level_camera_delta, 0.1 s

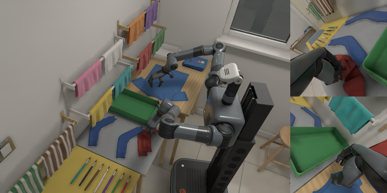R 157 1184 1387, 1 100 0, -100 1 3, 40, tips 17 18 123, 26 75 125, 6 75 124, -15 76 121. L 125 1295 1041, 0 100 0, 74 0 68, 0, tips 17 -44 121, 24 -56 124, 6 -56 123, -13 -53 121. Base. Camera 1346, 5 68 73, 100 -7 0

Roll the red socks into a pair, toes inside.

R500500500500500500501t500500500i500500500m500500500r500500500 L509503512500499500500t504477488i499517493m500507497r500500500 B500500500
